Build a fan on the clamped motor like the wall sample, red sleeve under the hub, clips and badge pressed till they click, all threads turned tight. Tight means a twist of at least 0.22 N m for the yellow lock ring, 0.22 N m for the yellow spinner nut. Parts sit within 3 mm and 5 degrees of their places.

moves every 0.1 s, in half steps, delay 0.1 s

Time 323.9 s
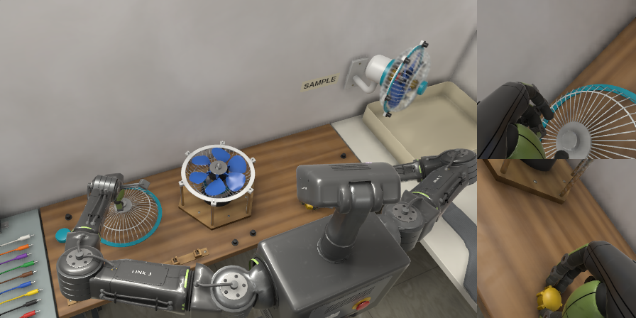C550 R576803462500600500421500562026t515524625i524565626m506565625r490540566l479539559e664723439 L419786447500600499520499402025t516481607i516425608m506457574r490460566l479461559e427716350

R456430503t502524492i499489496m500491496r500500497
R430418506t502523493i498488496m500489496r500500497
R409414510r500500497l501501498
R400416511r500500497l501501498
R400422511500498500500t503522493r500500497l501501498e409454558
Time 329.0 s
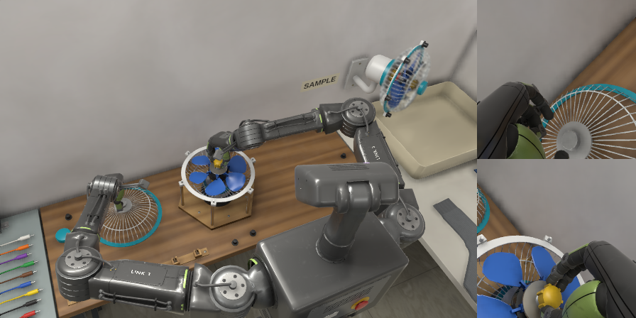C550 R496761470497600501432498574023t515528624i523565625m507565625r490542556l478541551e588701461 L419786447500600499520499402025t516481607i516425608m506457574r490460566l479461559e427716350

R505496498501614498500e398498459
R505496498500614500500e400528459
R506496496500604500500e415558465
R506496496501566498500
R506496496501524498500
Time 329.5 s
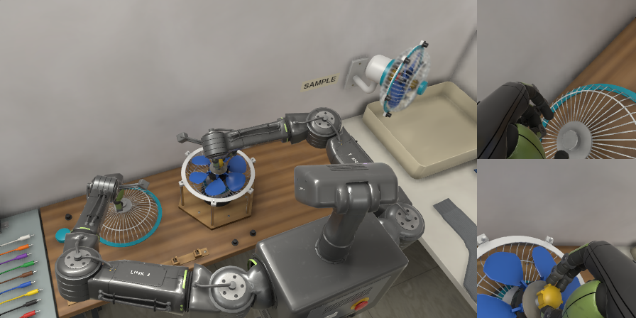C550 R497761470499600502528498596023t515527624i523565625m507565625r490542556l478541551e565706452 L419786446500600499520499402025t516481607i516425608m506457574r490460566l479461559e427716350

R506496496500504500500t503522494m499488495r500501500
hold
hold
R503498499
hold
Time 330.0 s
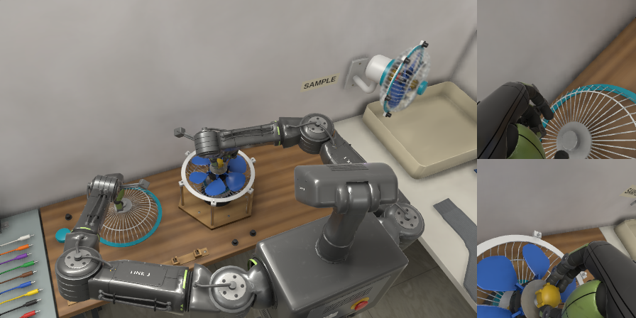C550 R497761470500600502546498589022t517528624i523565625m506564625r490543556l478541551e562707451 L419786446500600499520499402025t516481607i516425608m506457574r490460566l479461559e427716350

hold
Rt500518494i499490497m499491496
Rt500508498i500496499m500496498
Rt500499500i500501500m500501500
Rt500497500i500503500m501503500
Rt500496500i500504500m500505500
Rt500489500i500512500m500512500r500498503l500499501
Rt499489500i500510500r500497504l500498505
